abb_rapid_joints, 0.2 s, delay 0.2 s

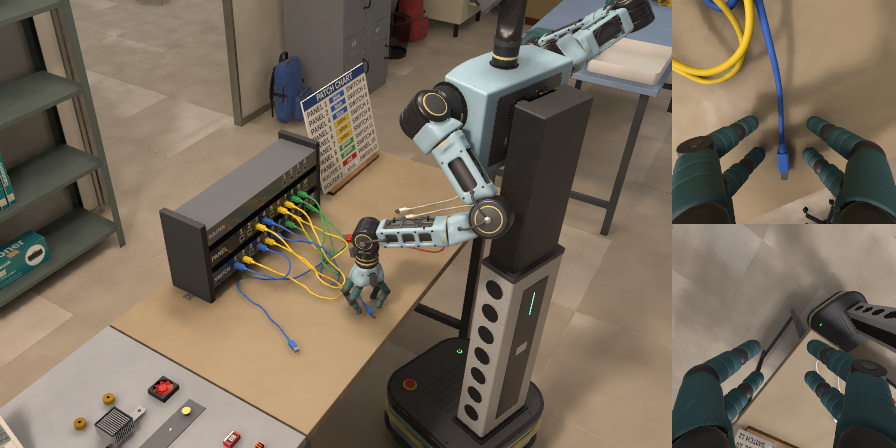R joints 32 120 -60 134 93 -56 -123, 267 -422 229, 0 0 -100, -81 59 0, 44, tips 19 -30 131, 19 30 131, -19 30 131, -19 -30 131. L joints -56 -8 35 125 24 -75 41, 82 385 14, -2 1 -100, -27 -96 0, 46, tips 19 30 130, 19 -33 130, -19 -28 131, -19 28 131. Torso joints 825. Base. Camera -889 1259 1219, 63 -50 -59, -62 -78 0
T_ROB_R: MoveAbsJ [32.5,119.8,-60.1,134.3,93.1,-56.1,-123.0], vmax, fine, tool0;
T_ROB_R: g_MoveTo 44.5;
T_ROB_R: Set_thumb [18.8,-30.4,131.0];
T_ROB_R: Set_index [18.6,30.3,131.0];
T_ROB_R: Set_middle [-18.6,29.8,131.3];
T_ROB_R: Set_ring [-18.6,-29.9,131.2];
T_ROB_L: MoveAbsJ [-56.0,-7.6,34.6,125.4,24.2,-75.3,40.9], vmax, fine, tool0;
T_ROB_L: g_MoveTo 46.0;
T_ROB_L: Set_thumb [18.6,29.6,130.4];
T_ROB_L: Set_index [18.6,-32.6,130.4];
T_ROB_L: Set_middle [-18.6,-27.6,130.9];
T_ROB_L: Set_ring [-18.6,27.8,130.8];
Set_torso [825.3];
Set_base [0.0,0.0,0.0];

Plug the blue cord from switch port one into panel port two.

T_ROB_R: g_MoveTo 44.9;
T_ROB_R: Set_index [18.6,30.9,131.3];
T_ROB_R: Set_ring [-18.6,-29.6,131.2];
T_ROB_L: MoveAbsJ [-56.3,-7.7,34.8,126.2,24.3,-76.1,41.1], vmax, fine, tool0;
T_ROB_L: g_MoveTo 7.9;
T_ROB_L: Set_thumb [18.6,27.2,131.5];
T_ROB_L: Set_index [18.6,-27.5,131.7];
T_ROB_L: Set_middle [-18.6,-27.3,131.3];
T_ROB_L: Set_ring [-18.6,26.9,131.2];
